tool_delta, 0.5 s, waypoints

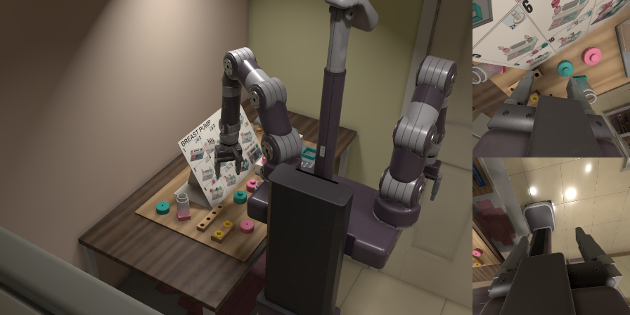R 588 1110 1366, 0 100 0, 85 0 -52, 94. L -34 1246 1643, -4 100 7, 96 2 27, 68. Base. Camera 2250, 0 58 81, 100 0 0

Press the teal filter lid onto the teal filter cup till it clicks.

R500500500500500500500 L476315501500493478500 B500500500
